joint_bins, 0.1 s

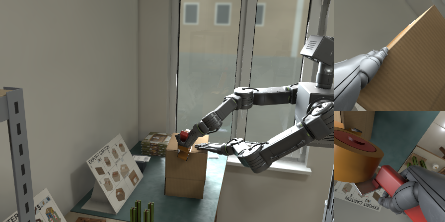R joints 86 -7 -101 62 -138 74 104, 664 63 1193, 95 -31 -8, -2 19 -98, 0, tips 17 29 105, 17 39 99, 7 26 86, -1 18 75, -12 22 71. L joints 50 1 -91 79 -16 -58 86, 531 -163 1017, 45 -18 -87, -81 32 -49, 25, tips 47 -87 63, 22 -120 80, 4 -129 86, -15 -122 82, -34 -103 71. Torso joints 925. Base. Camera 426 1459 1714, 19 -94 -26, -98 -21 2

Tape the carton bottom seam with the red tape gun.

128 128 128 128 128 128 128 0 128 128 128 128 128 128 128 128 128 128 128 128 128 128 128 128 128 128 128 128 128 128 77 128 128 128 128 128 128 128 128 128 128 128 128 128 128 128 128 128 128 128
